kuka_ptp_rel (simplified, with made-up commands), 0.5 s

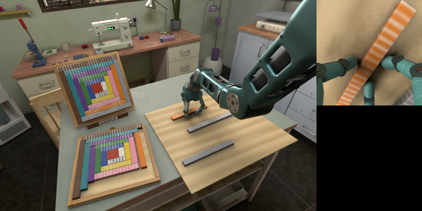R joints 27 19 65 12 -46 161, 507 -202 23, 0 0 -100, -97 24 0, 46, tips 0 -31 152, 27 15 152, -27 16 152. Torso joints 789. Base. Camera 73 330 583, 64 -48 -60, -64 -76 -7

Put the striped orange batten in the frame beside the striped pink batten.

PTP_REL {A1 -0.02, A2 0.03, A3 -0.05, A4 -0.02, A5 0.02, A6 0.03}
GRIP(33.1)
SET_thumb({thumb_x 0.0, thumb_y 2.5, thumb_z -1.0})
SET_index({index_x -3.1, index_y -2.1, index_z -1.1})
SET_middle({middle_x 3.9, middle_y -1.9, middle_z -0.8})
